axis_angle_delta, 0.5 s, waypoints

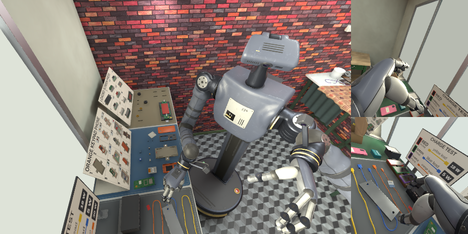R 534 -4 999, 30 15 -94, 95 3 31, 69, tips 15 5 124, 24 89 126, 6 89 125, -10 41 66, -21 39 59. L 484 245 1409, 80 -46 -38, -58 -73 -35, 96, tips 15 12 123, 21 -106 124, 4 -106 125, -13 -107 122, -28 -104 102. Base. Camera 723 191 1805, -49 -49 -72, -72 70 1

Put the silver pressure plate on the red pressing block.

right position: 5.2 6.9 -7.8; rotation: 0.07 0.46 -0.89 24.6; gripper: 6.9; thumb: 0.0 0.0 0.0; index: 0.0 0.0 0.0; middle: 0.0 0.0 0.0; little: -0.1 0.0 -0.1
left position: 0.0 0.0 0.0
base: 0.0 0.0 0.0
